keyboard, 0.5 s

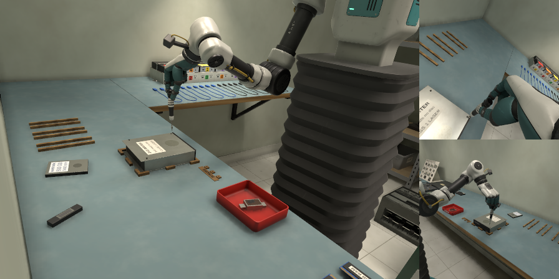R -93 254 918, -5 100 -2, -63 -1 77, 2, tips 21 36 125, 15 62 126, 6 43 66, -9 41 58, -20 38 54. Base. Camera 1226, 4 40 92, 100 -9 0

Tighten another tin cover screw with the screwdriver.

> a7 r5 s12 i1 q25 j6 x2
